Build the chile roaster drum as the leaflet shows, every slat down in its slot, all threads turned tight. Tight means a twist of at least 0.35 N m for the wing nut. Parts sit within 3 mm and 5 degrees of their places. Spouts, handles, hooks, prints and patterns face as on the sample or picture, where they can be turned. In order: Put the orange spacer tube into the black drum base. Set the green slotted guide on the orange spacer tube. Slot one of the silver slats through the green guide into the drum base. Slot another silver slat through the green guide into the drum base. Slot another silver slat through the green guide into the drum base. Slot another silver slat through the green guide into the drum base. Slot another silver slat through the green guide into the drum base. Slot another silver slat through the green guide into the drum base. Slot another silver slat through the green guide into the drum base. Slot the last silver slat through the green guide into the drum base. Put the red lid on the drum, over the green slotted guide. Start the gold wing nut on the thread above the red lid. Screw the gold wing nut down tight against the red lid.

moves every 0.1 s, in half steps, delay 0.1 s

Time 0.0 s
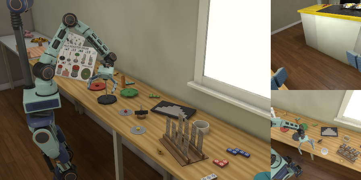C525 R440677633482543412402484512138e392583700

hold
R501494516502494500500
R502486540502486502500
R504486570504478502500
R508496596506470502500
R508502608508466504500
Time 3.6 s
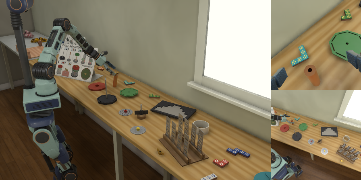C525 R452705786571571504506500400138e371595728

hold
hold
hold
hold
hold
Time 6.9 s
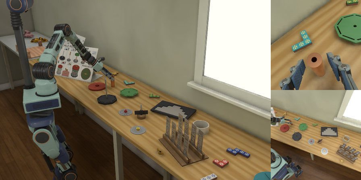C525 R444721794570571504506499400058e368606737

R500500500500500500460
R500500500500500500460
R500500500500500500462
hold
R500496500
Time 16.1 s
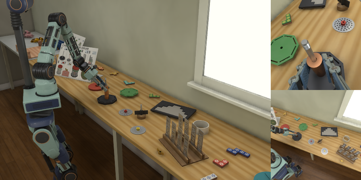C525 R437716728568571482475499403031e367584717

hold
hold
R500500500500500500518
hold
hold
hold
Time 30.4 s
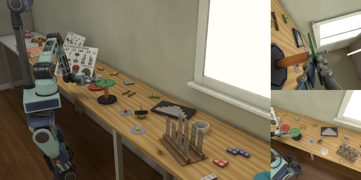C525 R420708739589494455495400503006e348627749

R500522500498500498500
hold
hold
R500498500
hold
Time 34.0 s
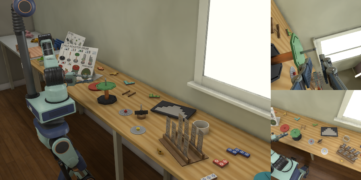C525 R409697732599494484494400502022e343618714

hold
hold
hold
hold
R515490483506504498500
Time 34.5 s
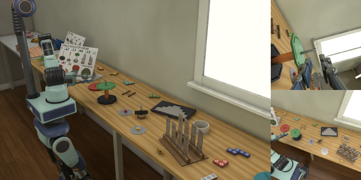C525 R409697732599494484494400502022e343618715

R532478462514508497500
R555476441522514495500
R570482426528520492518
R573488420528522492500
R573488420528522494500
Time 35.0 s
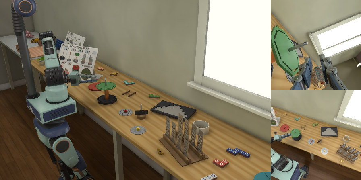C525 R420693720596493474489401487023e348613714

R575490418530524494500
R575492420530524492500
R574494422528522492500
R573494420528522494500
R575494418528522494500
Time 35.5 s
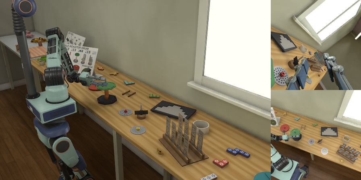C525 R440691698588497452478409465040e360608714

R575494420530522492500
R574496422530520492500
R575496420530520494500
R575496420528522494500
R575496420528522494500
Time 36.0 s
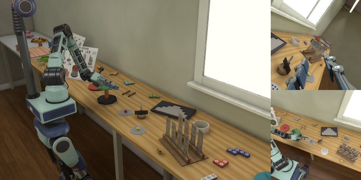C525 R463689673575508434461425447040e380601710

R575496420528522494500
R574498422530520492500
R576498422530520492500e557484473
R574498422528520494500
R575498420528520494500
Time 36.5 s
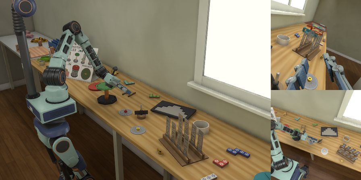C525 R481689653562521425446442439040e393597705

R576498422530520492500
R576498424530520492500
R576498424528520494500
R576500422528520494500
R576500422530520492500
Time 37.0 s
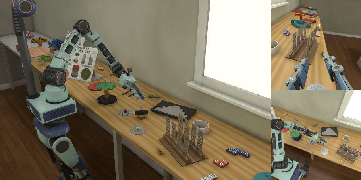C525 R504688628546540421428465440040e416593689

R576500422530520492500
R576502424528518492500
R576502424528520492500
R574504424530520492500
R576508422530520492500
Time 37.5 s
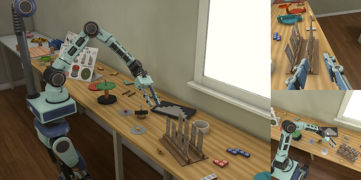C525 R522689608535556425416483449040e430594673

R570512426528518492500
R555518445522514495500
R536520464514508495500
R519514485508502496500
hold
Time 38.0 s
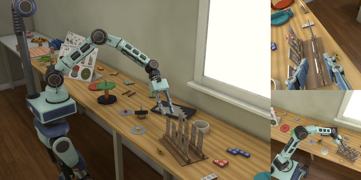C525 R539693590527571434408499461040e445601652

R500498502500500500500
hold
R500502500
hold
hold
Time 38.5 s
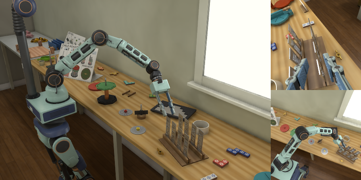C525 R539693590527571435408499461040e445601652

R498522496500500500488
R497542490
R497546490
R500536496
R500518500
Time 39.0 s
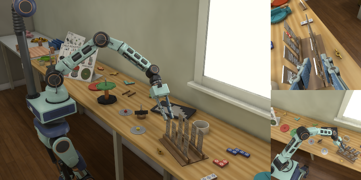C525 R539700589527571435408499461028e447604652

R500506502
hold
hold
R500500500500500500472
hold
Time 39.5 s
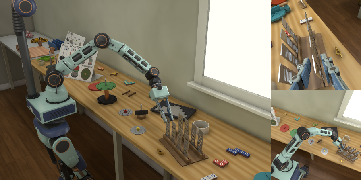C525 R538703589527571435408499461028e448605652

hold
hold
hold
hold
R500496500
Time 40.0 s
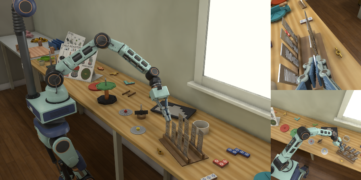C525 R538703589527571435408499461002e448605652

R500476500
R500452500
R500426500e476466495
R496412506
R482424529500496500500
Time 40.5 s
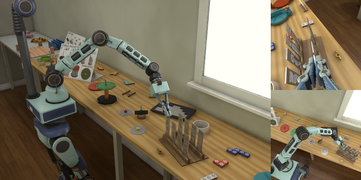C525 R539693589527571435408500461002e444600651

R465446554500494500500
R452462577498492500500
R447472587498490500500
R445478591500490502500
R443480589500490502500
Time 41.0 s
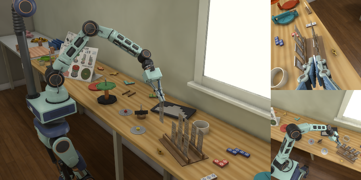C525 R529678605532570437411500455002e429586657

R443482589500490502500
R443482589500490502500
R445484591500490502500
R445484591500490500500
R443484591500490500500
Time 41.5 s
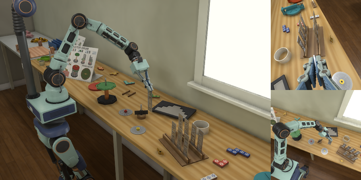C525 R512672632539570441417499445002e410575662

R443484591500490500500
R445486591500490502500
R445486591500490502500
R445486591500490502500
R443486591500488500500
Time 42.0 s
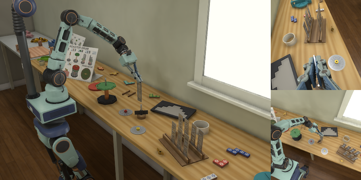C525 R498669655544570444422499437002e400572663

R445488591500488500500e467494510
R443488591500490500500
R443488591500490502500
R445486591500490502500
R445486591500490500500
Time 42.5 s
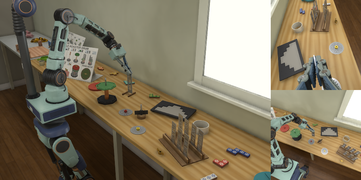C525 R483665681550570450430499429002e392570665

R443490591500488500500
R443490593502488500500
R443490591500490500500
R443490591500490500500
R443490591500488500500
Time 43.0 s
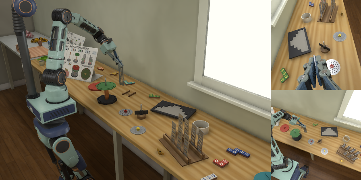C525 R467661706555570455437500422002e388571671

R443492591500488502500
R443494591500488500500
R445498589500488500500
R447500585502488500500
R460508566502492500500
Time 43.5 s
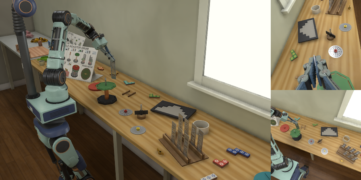C525 R452660731560570461446499416002e385576681

R473514546500494500500
R487512523
R496504506
hold
hold
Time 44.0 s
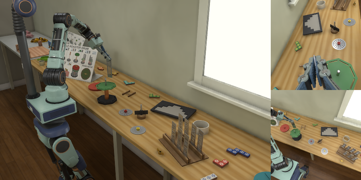C525 R445662742562570464450499413002e383580687

R502522500
R504542498
R504548498
R500544500
R498538500
